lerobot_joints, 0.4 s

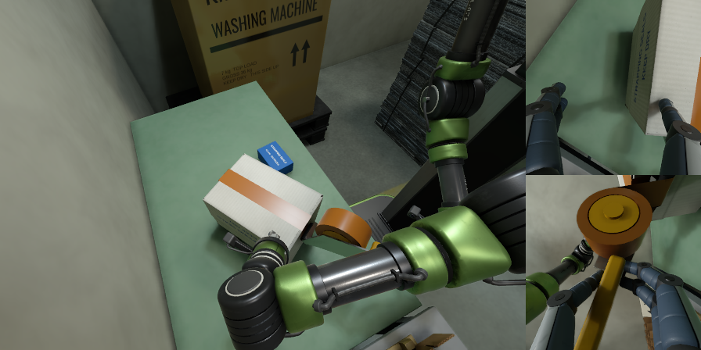R joints -70 13 54 -130 -99 -62, 444 140 1049, 99 -14 1, 2 7 -100, 18, tips 0 -18 146, 12 21 146, -12 14 145. L joints -6 48 37 41 -106 39, 697 46 1004, 16 -28 -95, -82 -58 4, 126, tips 0 74 145, 12 -74 147, -12 -73 147. Torso joints 759. Base. Camera 700 183 1553, -16 -53 -84, -93 36 -5
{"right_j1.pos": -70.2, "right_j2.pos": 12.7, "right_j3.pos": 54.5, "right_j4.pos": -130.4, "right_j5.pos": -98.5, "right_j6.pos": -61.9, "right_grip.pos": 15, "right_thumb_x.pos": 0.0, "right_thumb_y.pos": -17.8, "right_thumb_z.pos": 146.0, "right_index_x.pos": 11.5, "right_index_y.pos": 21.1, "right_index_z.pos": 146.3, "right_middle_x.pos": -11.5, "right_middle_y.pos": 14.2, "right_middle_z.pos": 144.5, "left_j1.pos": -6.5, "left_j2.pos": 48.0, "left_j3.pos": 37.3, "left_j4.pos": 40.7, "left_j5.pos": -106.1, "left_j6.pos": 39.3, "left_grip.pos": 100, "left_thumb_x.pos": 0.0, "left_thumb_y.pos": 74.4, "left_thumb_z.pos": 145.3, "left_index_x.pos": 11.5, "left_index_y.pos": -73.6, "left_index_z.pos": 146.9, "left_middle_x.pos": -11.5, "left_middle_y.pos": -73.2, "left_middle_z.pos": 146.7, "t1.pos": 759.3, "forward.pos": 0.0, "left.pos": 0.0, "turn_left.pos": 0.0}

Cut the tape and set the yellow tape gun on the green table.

{"right_j1.pos": -68.3, "right_j2.pos": 5.7, "right_j3.pos": 76.6, "right_j4.pos": -120.0, "right_j5.pos": -87.8, "right_j6.pos": -66.5, "right_grip.pos": 3, "right_thumb_x.pos": 0.0, "right_thumb_y.pos": 12.2, "right_thumb_z.pos": 130.0, "right_index_x.pos": 11.5, "right_index_y.pos": -4.0, "right_index_z.pos": 137.5, "right_middle_x.pos": -11.5, "right_middle_y.pos": -1.0, "right_middle_z.pos": 139.2, "left_j1.pos": -6.9, "left_j2.pos": 46.9, "left_j3.pos": 38.7, "left_j4.pos": 39.1, "left_j5.pos": -105.3, "left_j6.pos": 38.9, "left_grip.pos": 92, "left_thumb_x.pos": 0.0, "left_thumb_y.pos": 67.0, "left_thumb_z.pos": 148.6, "left_index_x.pos": 11.5, "left_index_y.pos": -73.6, "left_index_z.pos": 147.0, "left_middle_x.pos": -11.5, "left_middle_y.pos": -73.3, "left_middle_z.pos": 146.7, "t1.pos": 759.0, "forward.pos": 0.0, "left.pos": 0.2, "turn_left.pos": 0.0}
